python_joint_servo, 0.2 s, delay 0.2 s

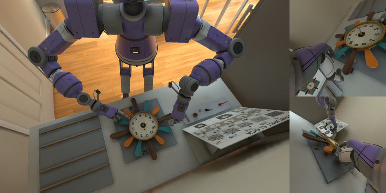R joints 41 62 -64 113 142 -12 -102, 356 -85 18, 22 48 -85, 36 77 52, 0, tips 33 78 95, 29 110 121, 5 40 64, -10 37 58. L joints 28 70 -38 136 26 -57 49, 365 212 59, 0 0 -100, -96 28 0, 26, tips 16 -18 107, 17 -75 108, 7 -44 74, -10 -41 66. Torso joints 459. Base. Camera 625 34 785, -48 3 -88, 0 100 3
right.servo_j([0.708, 1.078, -1.116, 1.964, 2.477, -0.209, -1.779])
right.gripper.move(0.000)
right.move_thumb(0.033, 0.078, 0.095)
right.move_index(0.029, 0.110, 0.121)
right.move_middle(0.005, 0.040, 0.064)
right.move_ring(-0.010, 0.037, 0.058)
left.servo_j([0.486, 1.217, -0.659, 2.373, 0.455, -0.996, 0.847])
left.gripper.move(0.026)
left.move_thumb(0.016, -0.018, 0.107)
left.move_index(0.017, -0.075, 0.108)
left.move_middle(0.007, -0.044, 0.074)
left.move_ring(-0.010, -0.041, 0.066)
torso.move(0.459)
base.move(0.000, 0.000, 0.000)

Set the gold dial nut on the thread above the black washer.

right.servo_j([0.787, 1.077, -1.211, 1.966, 2.437, -0.162, -1.724])
right.move_index(0.029, 0.114, 0.120)
left.servo_j([0.185, 1.640, -0.625, 2.237, 0.189, -0.505, 1.309])
left.move_ring(-0.010, -0.040, 0.065)
